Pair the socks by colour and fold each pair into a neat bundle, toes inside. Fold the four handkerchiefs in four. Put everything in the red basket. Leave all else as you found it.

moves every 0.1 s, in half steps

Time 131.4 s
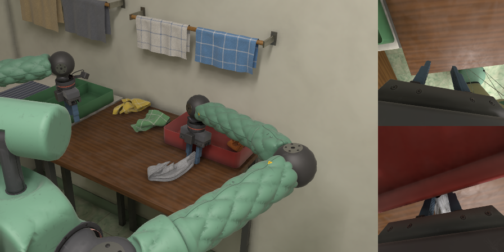C529 R502729585493599491578500438030e567661479 L390694602507600505560500420051e267654562

R500500497500500500493
hold
R500500497500500500493
hold
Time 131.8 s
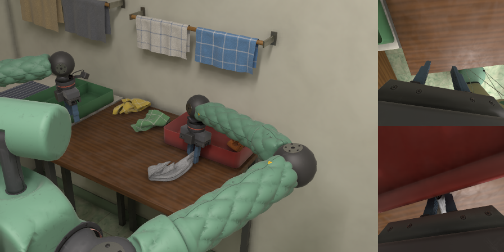C529 R502729585493599491578500438017e567661479 L390694602507600505560500420051e267654562

R500502497500500500493
hold
R500500497500500500496
hold
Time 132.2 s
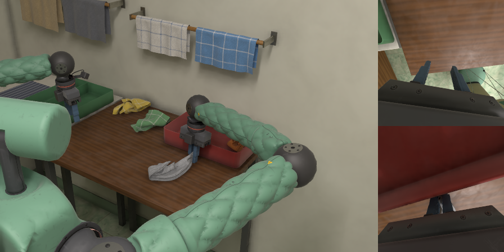C529 R502729585493599491578500438008e567661479 L390694602507600505560500420051e267654562

R500500497500500500497
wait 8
R500502497
hold
hold
R500494497503500498500
R499484496508502494500
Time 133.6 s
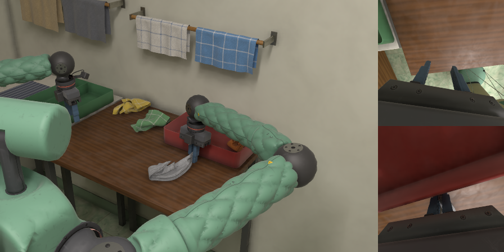C529 R502728585494600492578500437007e567660479 L390694602507600505560500420051e267654562

R498472494513502491500
R494464492516504488500
R493462490518504484500
R495464489518506484500
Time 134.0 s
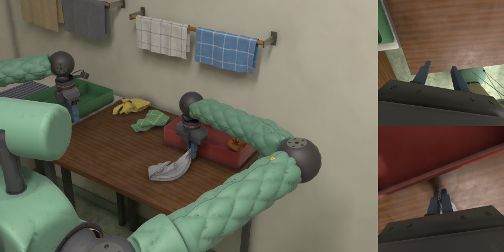C529 R501722584503600504576500436007e568655476 L390694602507600505560500420051e267654562

R491466487520508483500
R488468484520510480500
R484470482522510479500
R484472482522512479500
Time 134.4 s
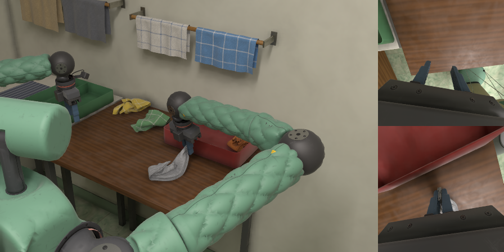C529 R499717581516597517572500431007e568647473 L390694602507600505560500420051e267654562

R483476480520512480500e485464506
R482480478519514479500
R481482477518516477500
R480484475518516477500
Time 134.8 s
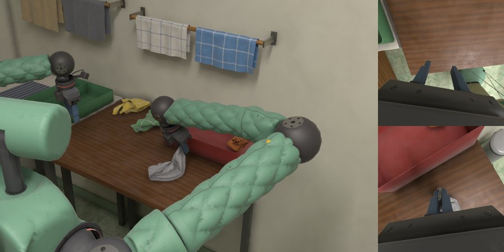C529 R495712577535589528564500423007e565638474 L390694602507600505560500420051e267654562

R476486478518516477497
R476488478518516477500
R476492478516516478500
R476496478515516477500
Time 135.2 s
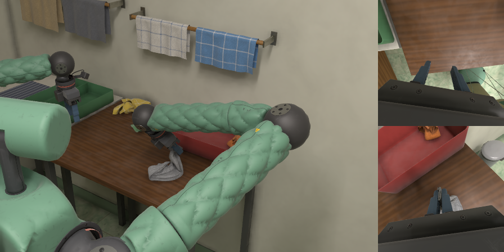C529 R490711573552578534555500416006e558632479 L390694602507600505560500420051e267654562

R475502479512518476500
R473504480512518476500
R474508482512518476500
R475508483514516478500e425470554
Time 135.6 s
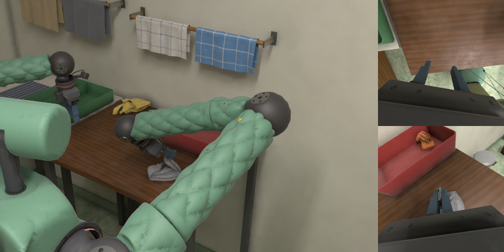C529 R484713569569565533544500410006e548629488 L390694602507600505560500420051e267654562

R475512483512514479500e416456551
R475512483509512481500e409452548
R477520485507512483500e406462548
R482520488505512484500e407466545
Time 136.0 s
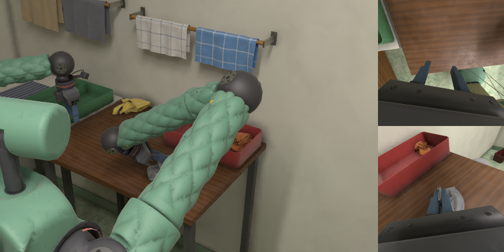C529 R479716567579552531536500407006e530618497 L390694602507600505560500420051e267653562

R485518489505510486500e419478539
R490510493505508489500e439488529
R495506494e465500520
Re485504511
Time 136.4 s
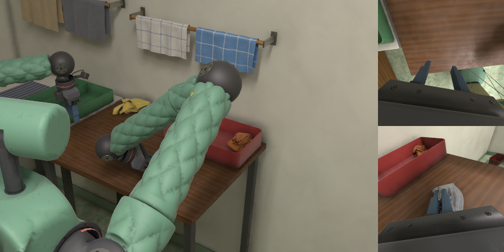C529 R478719566584546528532500405006e518613502 L390694602507600505560500420051e267653562

hold
hold
hold
hold
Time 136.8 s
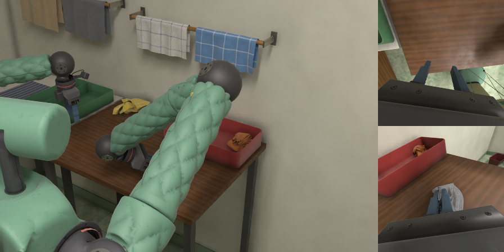C529 R478719566584547528532500405006e517613502 L390694602507600505560500420051e267653562

R498500497500500500540
R494500495500500500540
R493500493500500500540
R493498493500500500539
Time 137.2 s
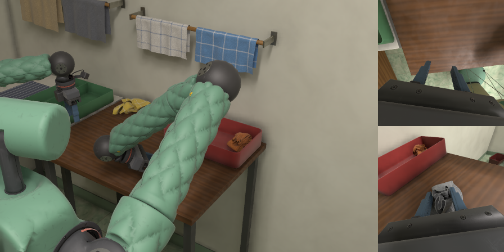C529 R476719565584547528532500405051e517613503 L390694602507600505560500420051e267653562

hold
hold
hold
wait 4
R489486495500500503500
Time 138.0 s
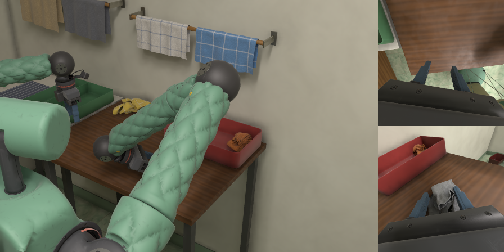C529 R476719565584547528532500405060e516613503 L390694602507600505560500420051e267653562

R480476492497500507500
R475464489497502512500
R475460486496502518500
R482460486494502522500
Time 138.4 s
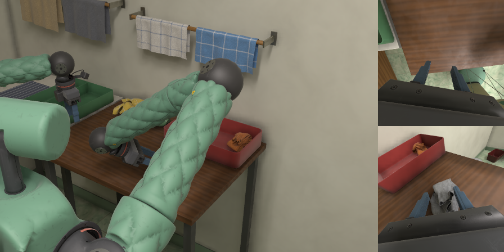C529 R471713563580554526531500405060e519611500 L390694602507600505560500420051e267653562

R488464487492504526500
R493466487493506527500
R493468487492506530500
R495472489491504529500
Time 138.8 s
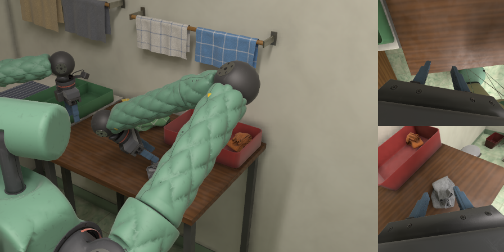C529 R469707561569570521528501404060e529611493 L390694602507600505560500420051e267653562

R496476491493504527500
R497480492495504524500
R500486493496504518500
hold
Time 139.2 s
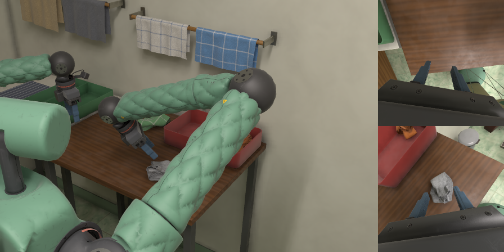C529 R468703560556581515525501403060e537613488 L390694602507600505560500420051e267653562

hold
R499496496
R500496497500500500500
R502496496498500501540
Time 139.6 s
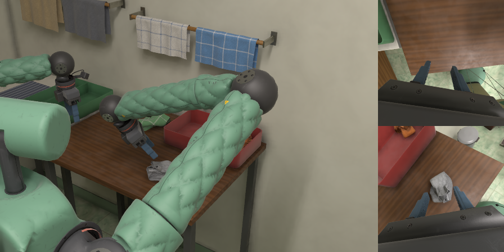C529 R468703560556582515525501403060e538613488 L390694602507600505560500420051e267653562

R506500498497500507540
R510502500498500514540
R515506504495502524533
R518510504492502530500
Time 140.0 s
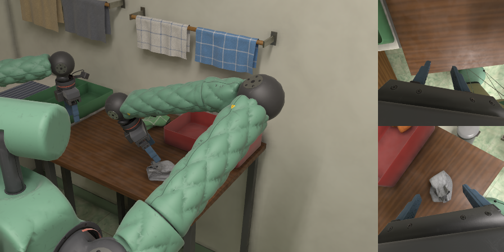C529 R470703560550586513525500403102e544617485 L390694602507600505560500420051e267653562

R518516504492502533500
R516520505492500533500
R512524503493500532500
R512526503493502532500
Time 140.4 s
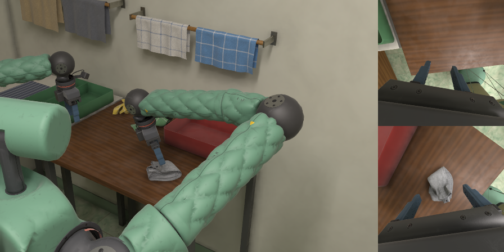C529 R473708562526596507524500403103e555628480 L390694602507600505560500420051e267653562

R511534502492502533500e544568486
R511542502493500532500e538568487
R507548500494500526500
R503552498495500521500
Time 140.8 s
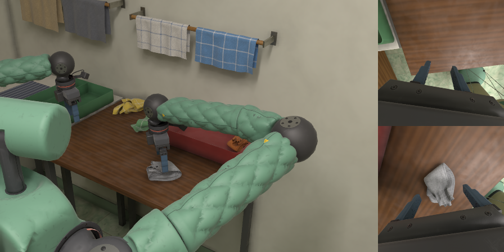C529 R476717563505600501523500403103e564641476 L390694602507600505560500420051e267654562

R500550497
R500546497
R499534498
R499522498
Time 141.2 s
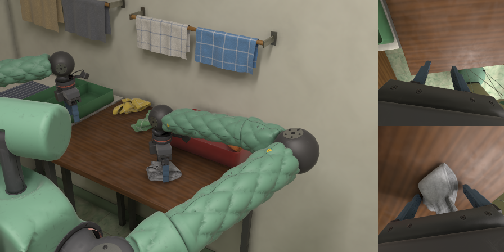C529 R476727563500600500523500403103e566649477 L390694602507600505560500420051e267654562

R500510497
R500502497
hold
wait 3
R500498497
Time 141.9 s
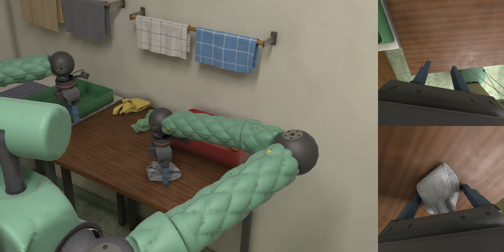C529 R475729563500600500523500403103e566650477 L390694602507600505560500420051e267654562

R500500497
hold
hold
hold
R500498497500500500497
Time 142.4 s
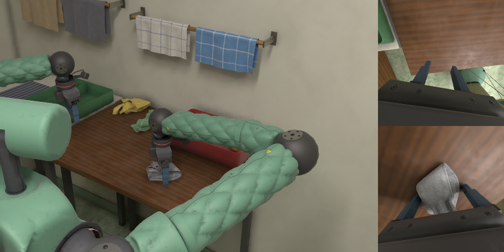C529 R475729563500600500523500403103e566650477 L390694602507600505560500420051e267654562

hold
R500498497500500500497
hold
R500498497501500502497
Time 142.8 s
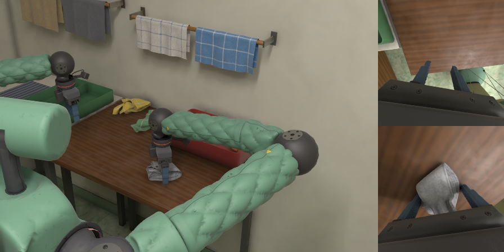C529 R475729563500600500523500403097e566650477 L390694602507600505560500420051e267654562

hold
R502498499500500500497
hold
R499498498500500500497
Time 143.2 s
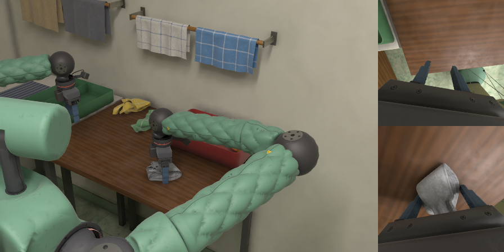C529 R476729563500600500523500403091e566650477 L390694602507600505560500420051e267654562

hold
R500498497500500500497
hold
R500498497500500500497
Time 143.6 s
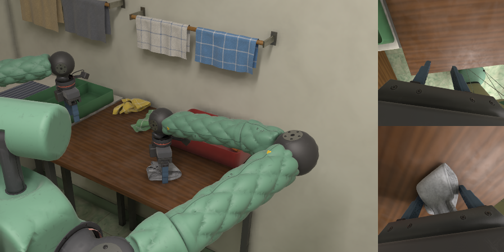C529 R475729563500600500523500403086e566650477 L390694602507600505560500420051e267654562

hold
R500500497500500500497
hold
R500500497500500500497
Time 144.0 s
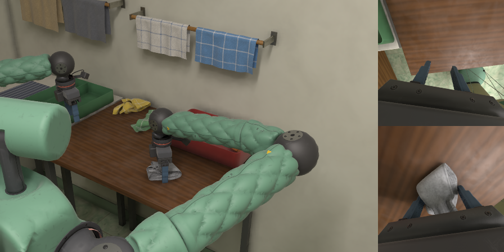C529 R475729563500600500523500403080e566650477 L390694602507600505560500420051e267654562

hold
R500500497500500500497
hold
R500498497500500500497
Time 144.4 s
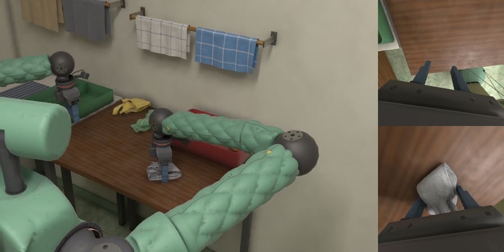C529 R475729563500600500523500403074e566650477 L390694602507600505560500420051e267654562

hold
R500500497500500500497
hold
R500498497500500500497
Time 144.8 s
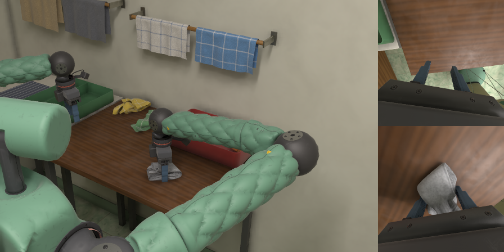C529 R475729563500600500523500403068e566650477 L390694602507600505560500420051e267654562

hold
R500500497500500500497
hold
R500500497500500500497
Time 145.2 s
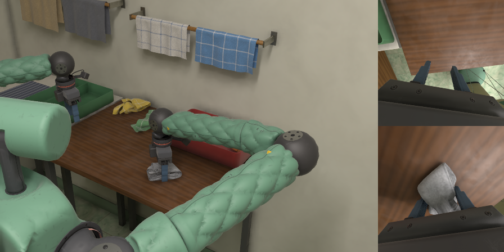C529 R476729563500600500523500403062e566650477 L390694602507600505560500420051e267654562

hold
R500498497500500500497
hold
R500500497500500500497
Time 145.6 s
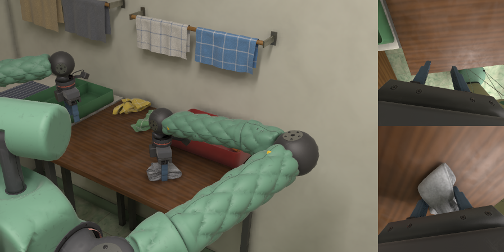C529 R476729563500600500523500403057e566650477 L390694602507600505560500420051e267654562

hold
R500498497500500500497
hold
R500500497500500500497
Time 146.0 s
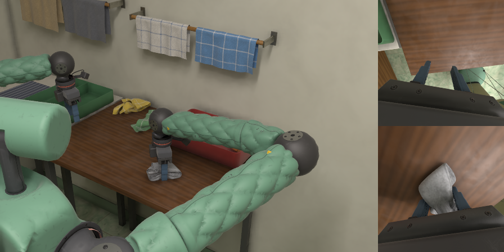C529 R476729563500600500523500403051e566650477 L390694602507600505560500420051e267654562

hold
R500500497500500500497
hold
R500498497500500500497
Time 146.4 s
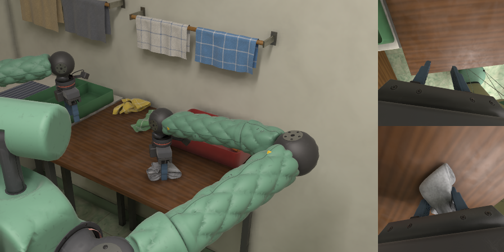C529 R476729563500600500523500403046e566650477 L390694602507600505560500420051e267654562

hold
R500500497500500500497
hold
R500500497500500500497
